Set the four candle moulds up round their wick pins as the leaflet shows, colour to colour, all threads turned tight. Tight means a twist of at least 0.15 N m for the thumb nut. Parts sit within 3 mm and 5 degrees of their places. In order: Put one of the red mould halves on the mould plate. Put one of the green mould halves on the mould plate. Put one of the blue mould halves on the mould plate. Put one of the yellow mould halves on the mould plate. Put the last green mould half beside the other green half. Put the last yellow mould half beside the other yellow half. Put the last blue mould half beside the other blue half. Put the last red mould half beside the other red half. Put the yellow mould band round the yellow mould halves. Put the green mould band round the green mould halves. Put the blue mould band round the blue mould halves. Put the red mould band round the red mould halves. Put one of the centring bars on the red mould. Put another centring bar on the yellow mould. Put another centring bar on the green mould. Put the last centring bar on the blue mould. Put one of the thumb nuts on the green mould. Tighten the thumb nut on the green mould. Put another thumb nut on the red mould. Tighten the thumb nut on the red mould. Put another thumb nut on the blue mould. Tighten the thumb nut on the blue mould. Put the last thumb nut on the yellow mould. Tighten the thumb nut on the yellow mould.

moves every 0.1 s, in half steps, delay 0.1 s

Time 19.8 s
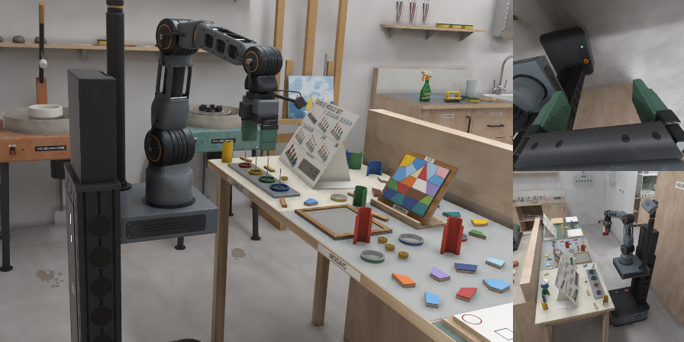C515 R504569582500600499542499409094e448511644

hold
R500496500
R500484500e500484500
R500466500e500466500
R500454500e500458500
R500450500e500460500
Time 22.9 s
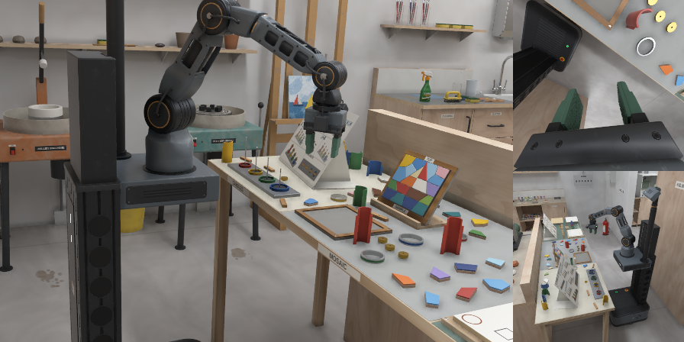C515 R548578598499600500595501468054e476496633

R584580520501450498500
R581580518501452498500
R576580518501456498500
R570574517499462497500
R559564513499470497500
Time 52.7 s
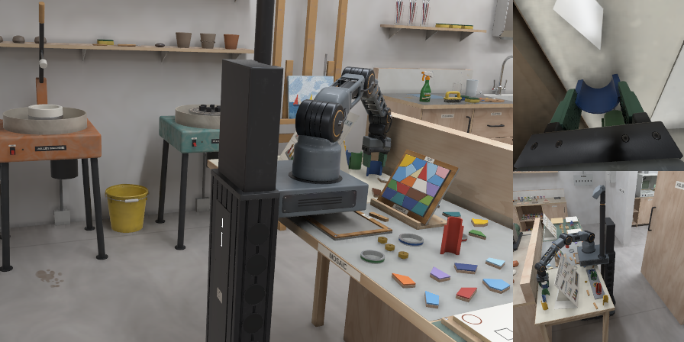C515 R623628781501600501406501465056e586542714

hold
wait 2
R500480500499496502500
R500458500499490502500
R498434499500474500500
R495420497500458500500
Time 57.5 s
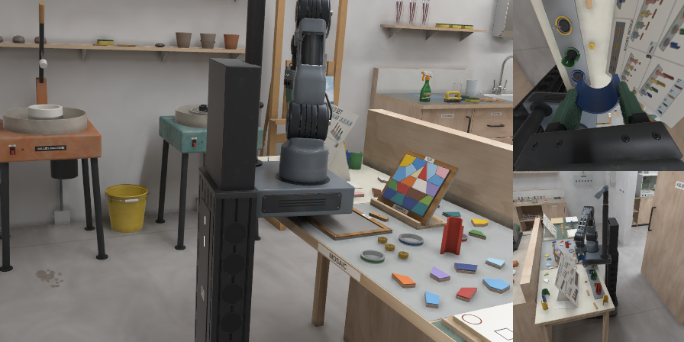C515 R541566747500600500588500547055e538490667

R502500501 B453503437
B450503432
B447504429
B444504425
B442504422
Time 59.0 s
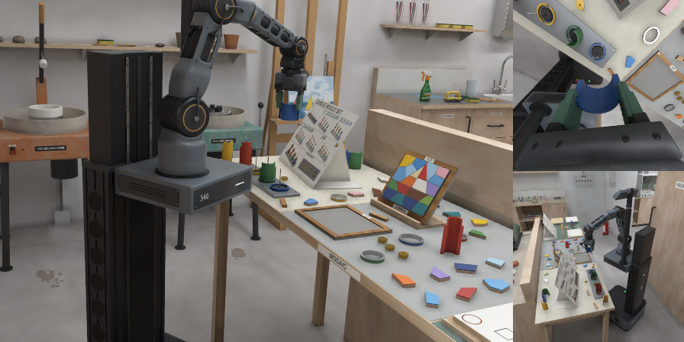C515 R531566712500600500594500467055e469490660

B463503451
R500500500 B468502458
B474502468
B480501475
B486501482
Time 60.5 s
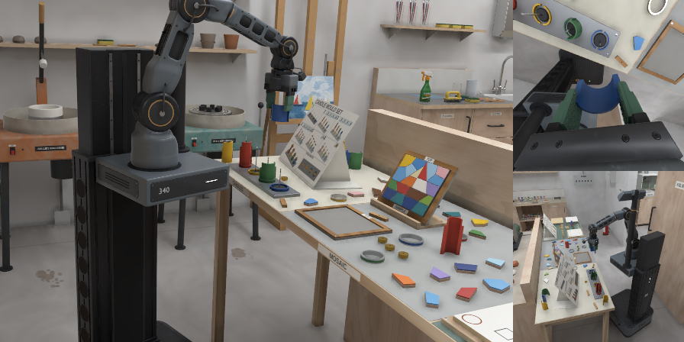C515 R523566705500600500584500445055e452490669

R504518497500492500500 B500500500
R509542496500482500500
R516568495500468500500
R518588496501456498500
R518600500501446498500
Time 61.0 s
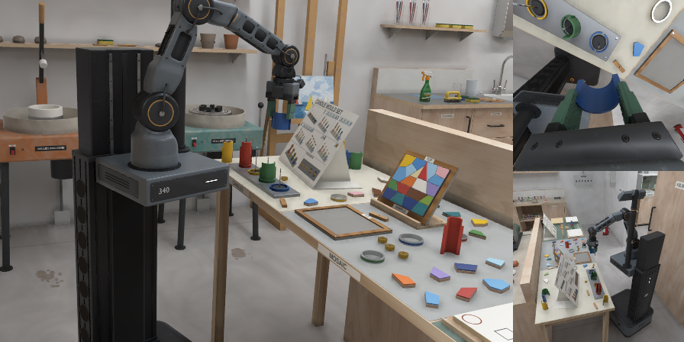C515 R525575704500600500591500458055e456492670

R517606507501440498500
R512610507502438501500
R511608506502438501500
R507602504501444498500
R503592504501452498500
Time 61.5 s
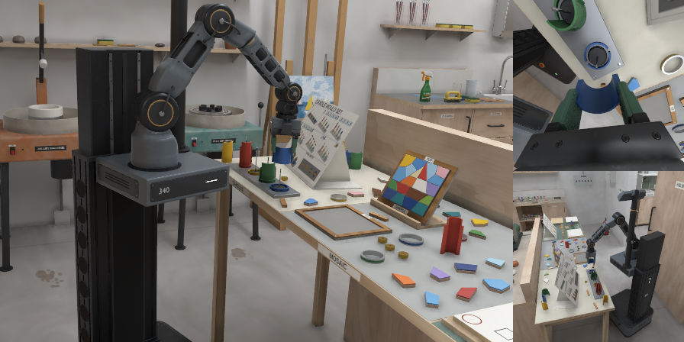C515 R529602705499600500600501507055e471501677

R500570500501464498500
R500548500501478498500
R498524499500490500500
hold
hold
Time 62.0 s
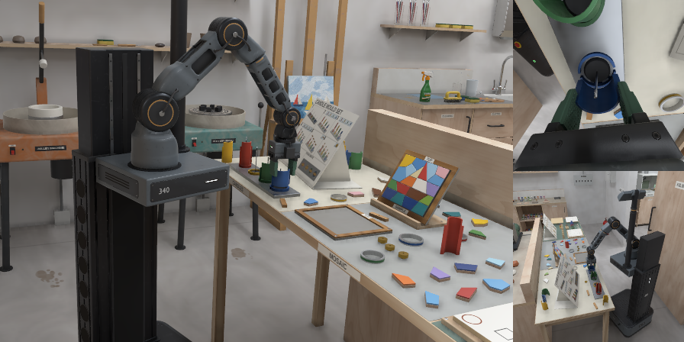C515 R529622706500600500591500541055e479509682

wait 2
R499500502
R497504505503502499500
R496506507504504497500
R496506507501504498500
R498508504
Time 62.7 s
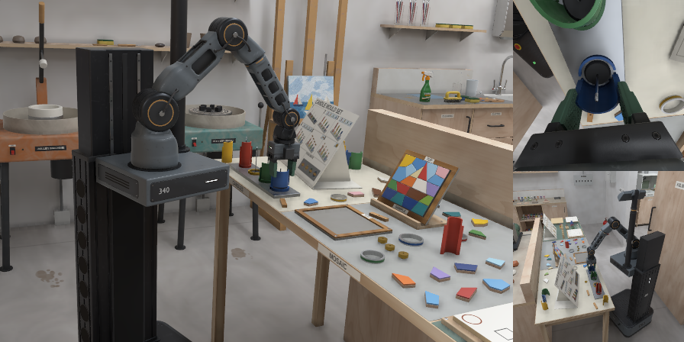C515 R529622707500600501592499540055e479509682

R499510502
R501510498
R500500500
R499500502
hold
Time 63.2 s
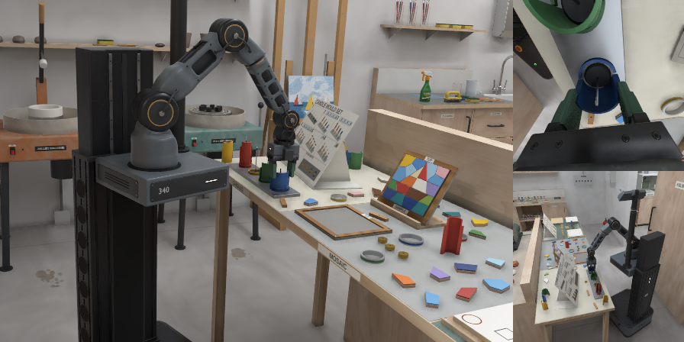C515 R529623708500600501592500539055e480509683

hold
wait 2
R500498500
R499496502
R500494500
R500494500
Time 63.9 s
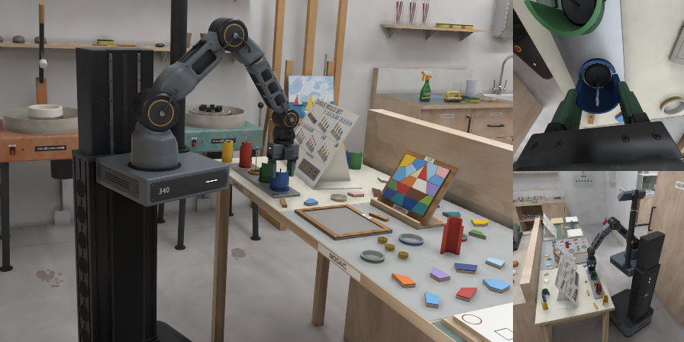C515 R528623708501600501592499539055e479509683

hold
hold
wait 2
R501502498499498497500
R500506496497496496500
R499508497498498499500
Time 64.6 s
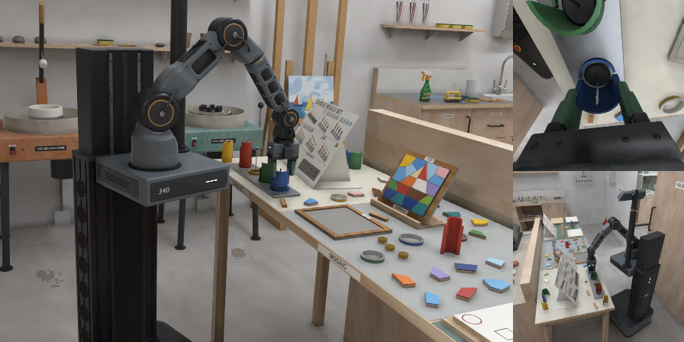C515 R529622708501600501592498539055e479509683

R500510500
R501510498
R502510496
R502510496
R500510500
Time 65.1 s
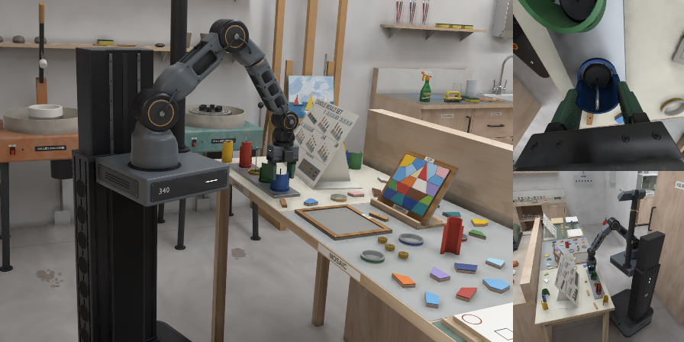C515 R529625707502600500592498540055e480510683

hold
R500500500
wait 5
R500500500500500500511
hold
hold
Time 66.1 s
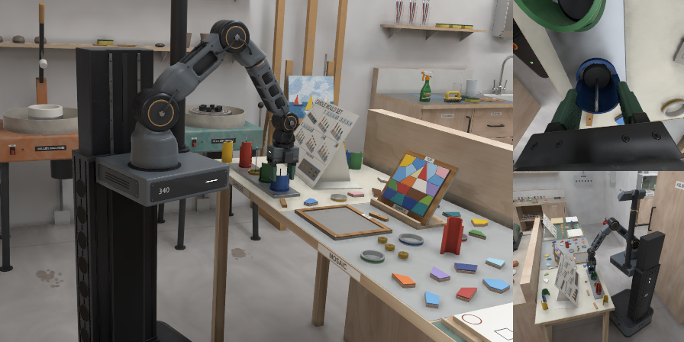C515 R529626707502600500592498540055e480511683

hold
hold
hold
R499490502
R500474504499500502500
R497464496499502502500
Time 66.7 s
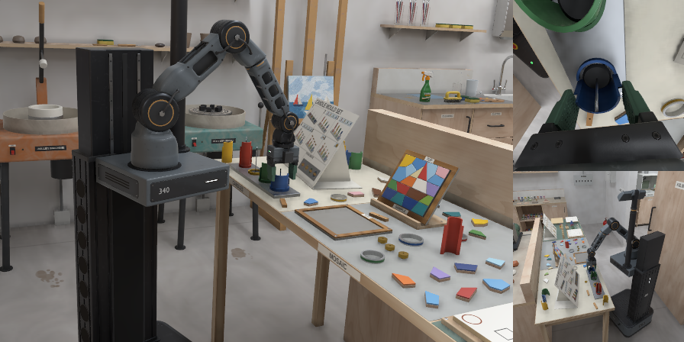C515 R529625707502600500592498540066e480510683

R492468480499508502500
R487474457499518502494
R478478434500526500500
R471478414500536500500
R467476401500544500500
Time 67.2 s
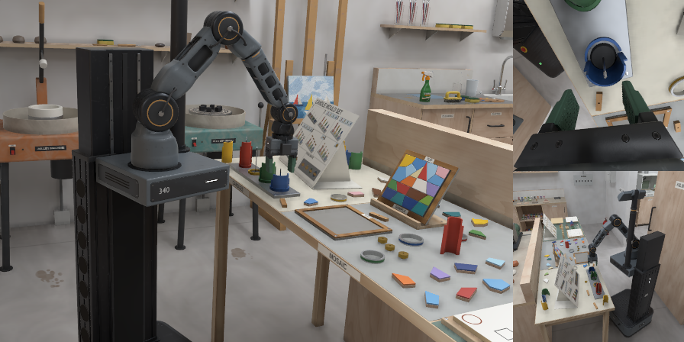C515 R527617701500600499595500531066e475503677

R464476393499550502500
R463478392499552502500
R461480391500556500500
R461484391500556500500
R459486390499558502500
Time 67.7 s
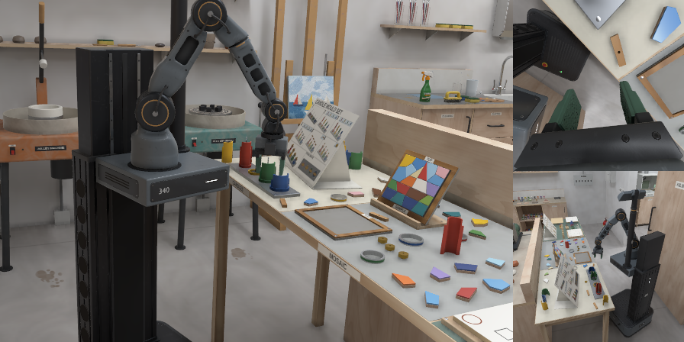C515 R516611670501600500598500481060e465494662

R456490391497560501500
R453494393497558501500
R450496394499558502500
R448494393499558502500
R447494395499558502500
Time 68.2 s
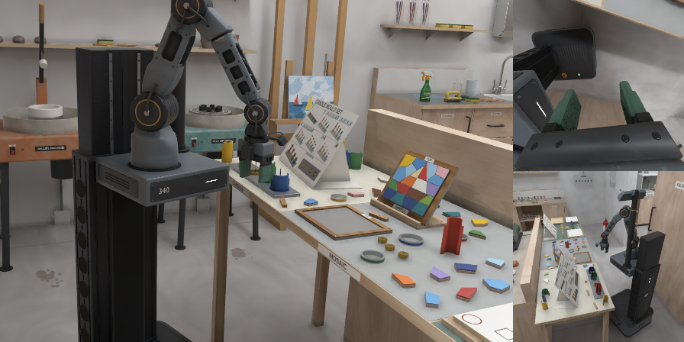C515 R503608640500600501573500432060e455490651

R447492395497556501500
R447492395497554501500
R447492395499552502500
R448492393499552502500
R452492399499544502500
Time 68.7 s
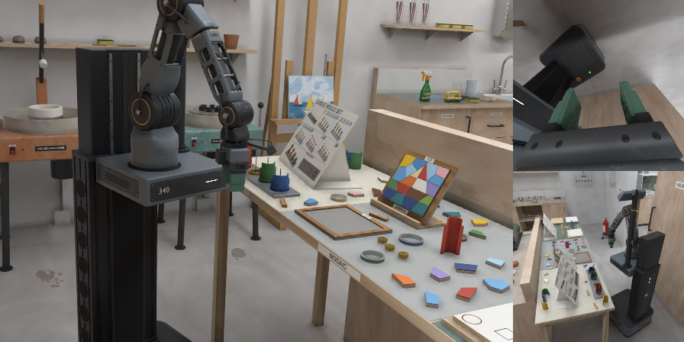C515 R488606611500600501529501404060e448490643

R457494411497536501500
R464498427497526501500
R475502448
R487504468
R496502486
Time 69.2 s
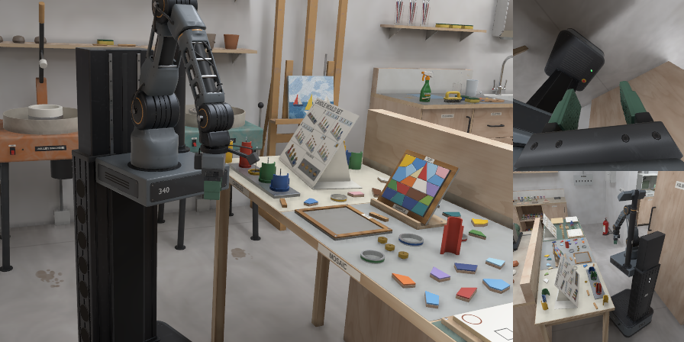C515 R477605590500600501500501400060e446491634

hold
R500500500500500500500
hold
hold
B499500499
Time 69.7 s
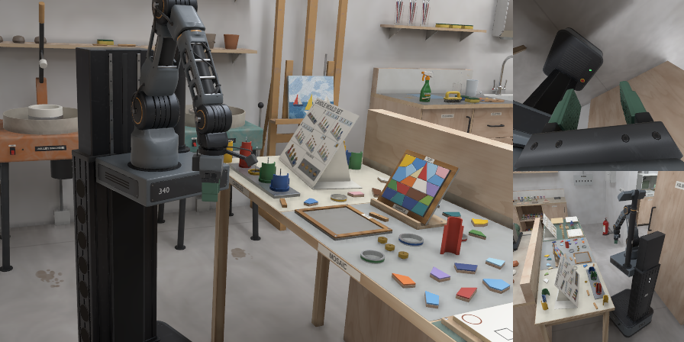C515 R477605588500600500501500400060e446492633

B497500497
B493500494
B489500490
B486500487
B483500485
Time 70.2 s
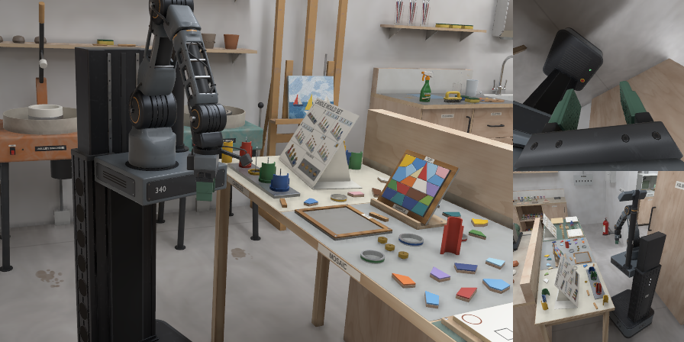C515 R473606589500600500499500400060e443492635

B479500482
B475500478
B472501475
R498500499 B469501472
B465501470
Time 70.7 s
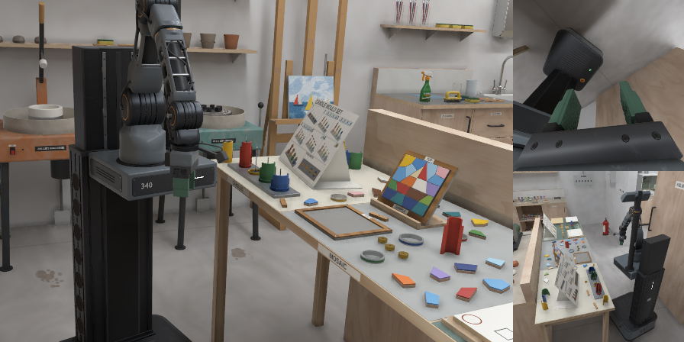C515 R457605595500600500490500401060e433492642

B462501468
B459501464
B456502461
B453502458
B451502457
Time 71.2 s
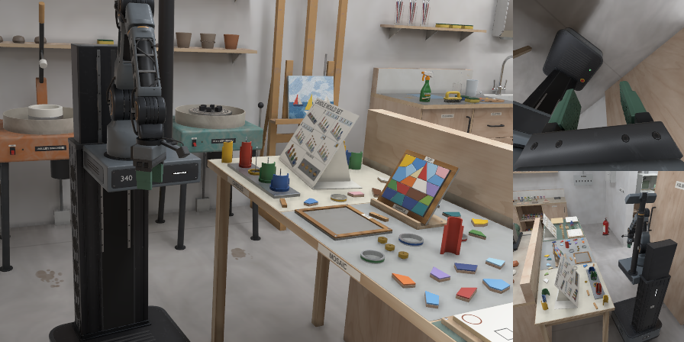C515 R432606608500600500476500403060e415492657

B448502456
B444503451
B443503450
B441503448
B439503447
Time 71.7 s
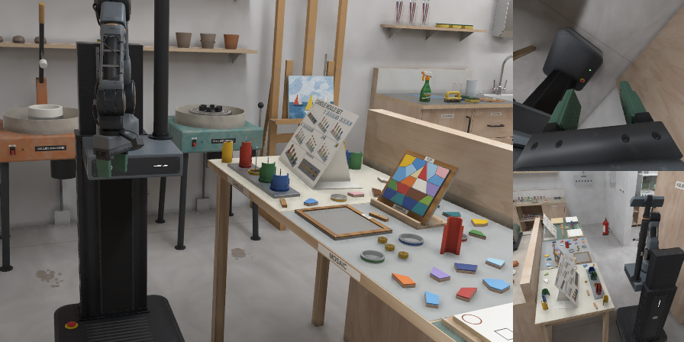C515 R402606630500600500459500409060e395492681

B437503445
B434504443
B432504440
B431504440
B430504439
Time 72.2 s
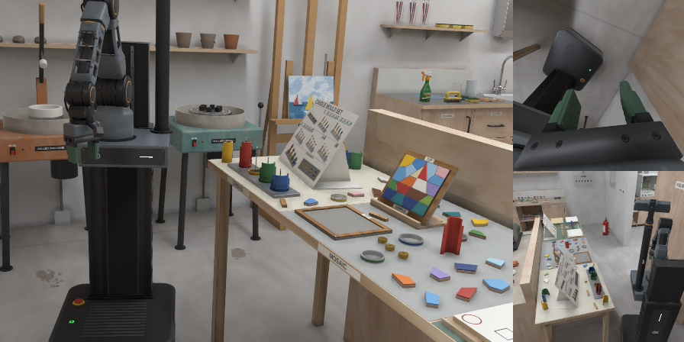C515 R372606664500600500440500420060e377492714

B430505438
B428505437
R500500500 B426505437
B426505437
B426505436
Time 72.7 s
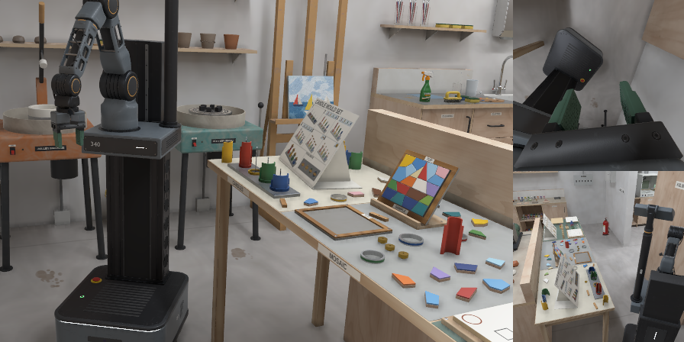C515 R349605708500600500422500438060e366492755

B426505436
B424505435
B424505435
B425505435
B427505436
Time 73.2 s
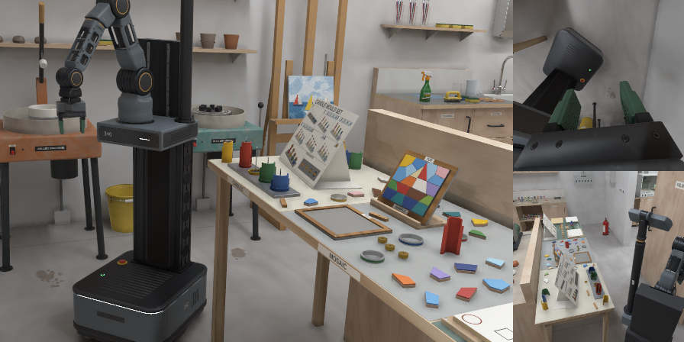C515 R337605758500600500409500459060e365492800

B427505436
B427505438
B427505439
B428505439
B431504442
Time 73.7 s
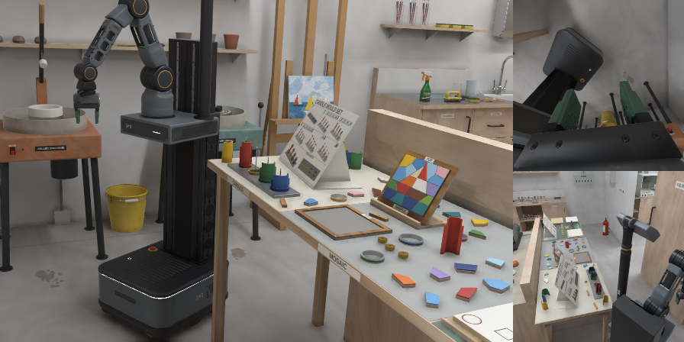C515 R337605809500600500401500484060e376492842

B431504443
B433504444
B435504445
B436503447
B438503449
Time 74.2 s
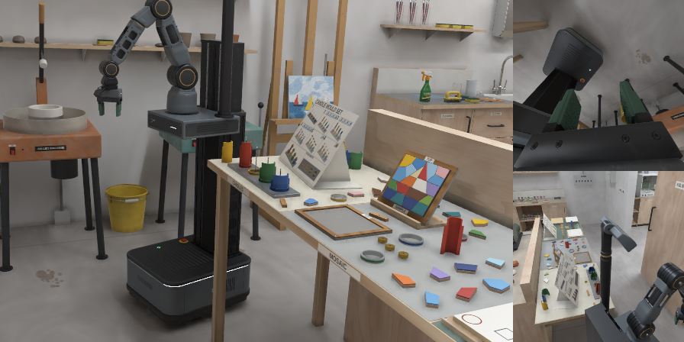C515 R349606854500600500400500507060e395492878

B441503451
B443503453
B444502454
B448502457
B450502458
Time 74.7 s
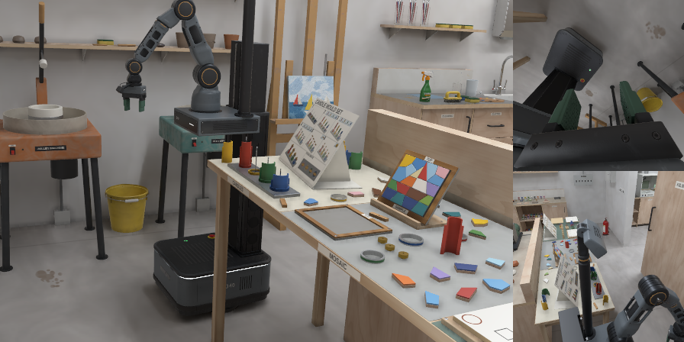C515 R368605889500600500404500526060e417492904

B453502461
B456501464
B459501466
B462501468
B464501470
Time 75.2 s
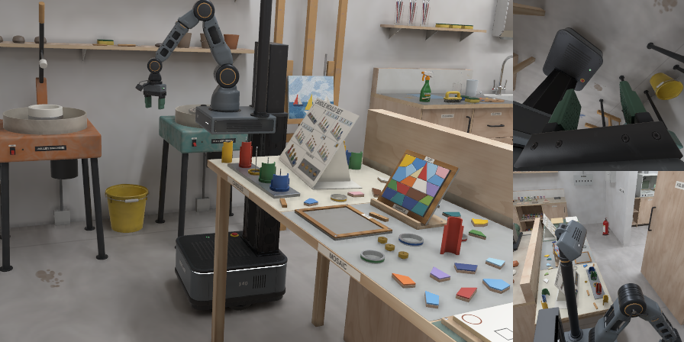C515 R387606914500600500409500541060e439492921

B468501473
B472501476
B475500479
R501500498 B478500483
B481500485
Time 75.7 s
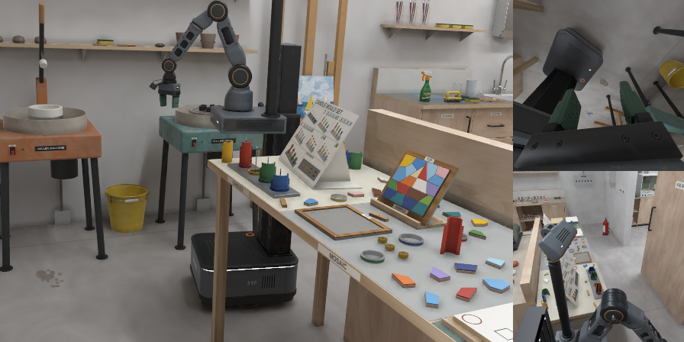C515 R401605928500600500413500549060e454492931

B485500486
R498500499 B489500489
B493500492
B496500495
B498500499
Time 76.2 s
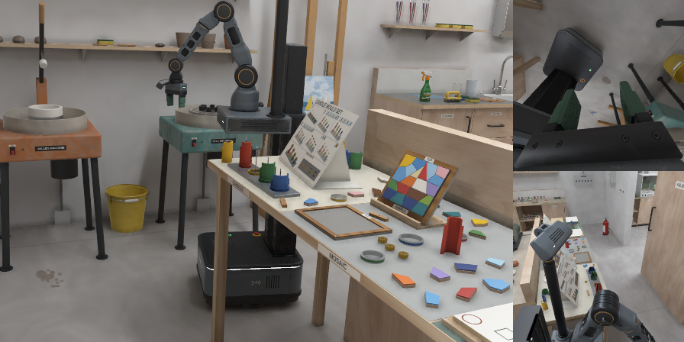C515 R407605932500600500415500553060e462492934

B500500508
B501500521
B500500535
B500500546
B500500557
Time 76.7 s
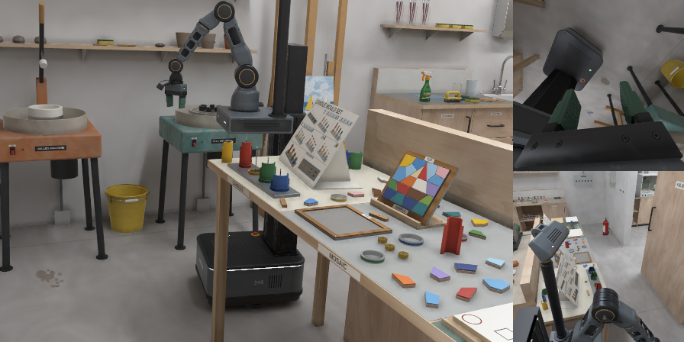C515 R408606925500600500411500546060e462492932

R499500497 B500500564
B500500570
B500500573
B500500575
B500500575
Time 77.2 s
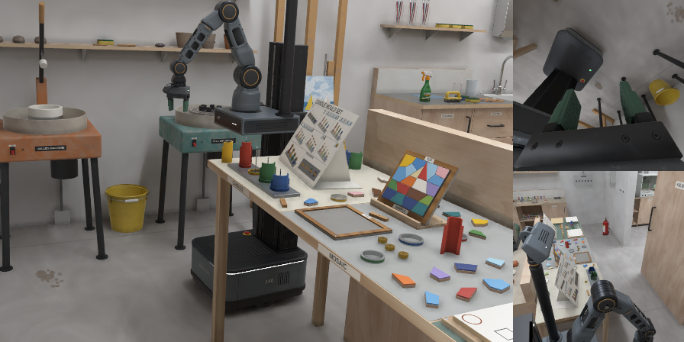C515 R414605903500600500403500525060e465492921

B499500574
B499500569
B500500561
B500500552
B500500542
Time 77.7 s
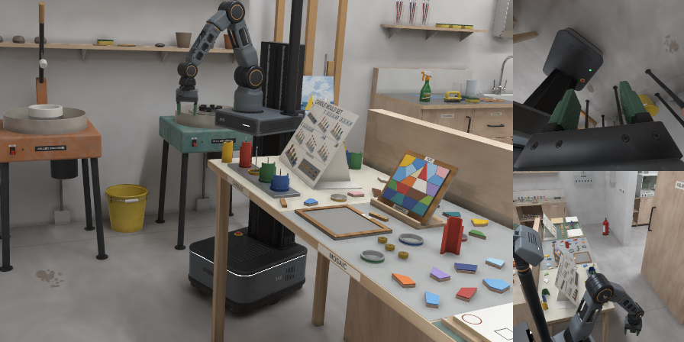C515 R428605878500600500400500496060e471492911

B500500531
R499500502 B500500519
B500500507
R499500502 B502500507
B507500517
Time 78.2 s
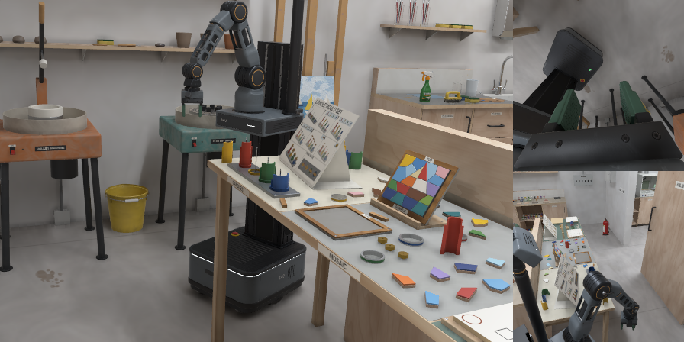C515 R433605872500600500401500487060e474492908

B512501531
B516501542
R501500498 B520501551
B523501558
B526502566
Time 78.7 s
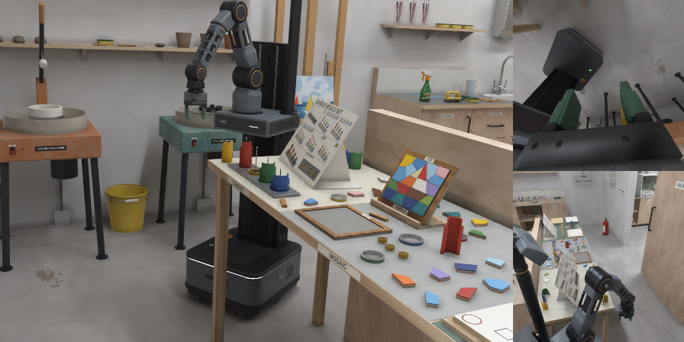C515 R439605855500600500404500473060e474492898

B528502571
B529502573
B529502574
B529502574
B527502570
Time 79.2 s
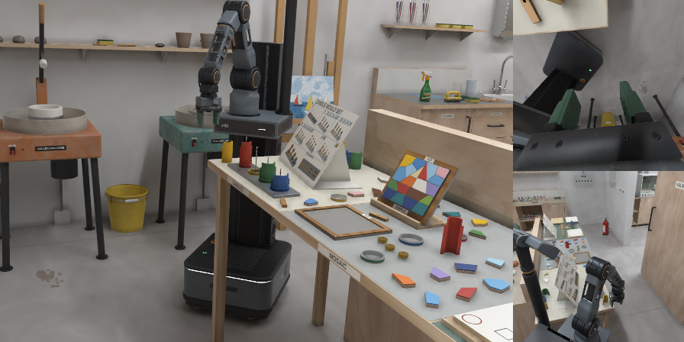C515 R457606826500600500415500447060e479492878

B525502564
B522502557
B519501549
B516501540
B512501530
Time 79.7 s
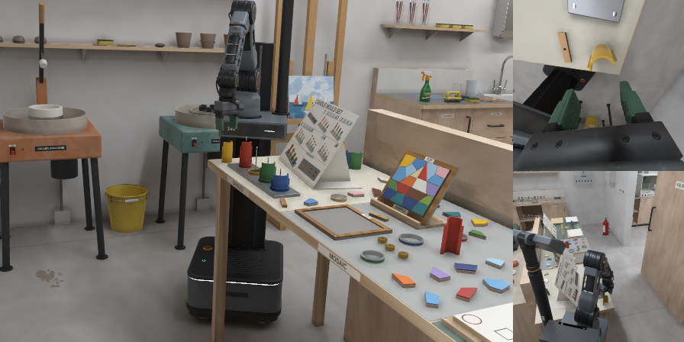C515 R477606807500600500429500429060e486492862

B506501518
hold
R497498501
hold
R500500500
